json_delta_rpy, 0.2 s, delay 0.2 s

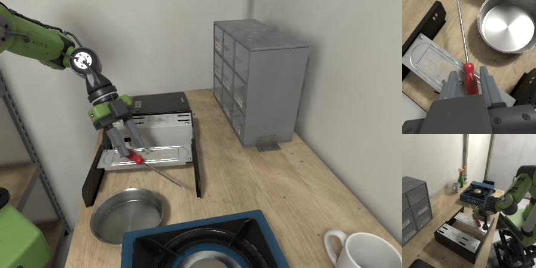R 115 427 960, 56 -7 -83, -11 -99 0, 36. Camera 563 84 1335, -48 69 -54, 83 56 -2

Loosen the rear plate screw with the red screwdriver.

{"arm": {"position": {"x": 0.3, "y": 0.2, "z": -6.2}}}
